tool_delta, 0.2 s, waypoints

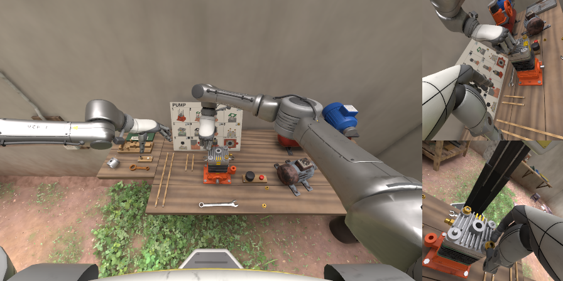R -5 561 455, 1 100 0, -17 0 -98, 4, tips 17 36 122, 19 66 124, 7 47 80, -11 44 71. L -232 502 413, 0 100 0, -79 0 -62, 104, tips 9 10 133, 25 -111 135, 7 -113 136, -11 -113 132. Base. Head 0 49. Camera 781, 0 75 66, 100 0 0

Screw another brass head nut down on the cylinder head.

R501500500500500536496t501503500i500496500m500500500r500500499 L500500500500500500499t500499500i500499500m500500500r500500500 B500500500
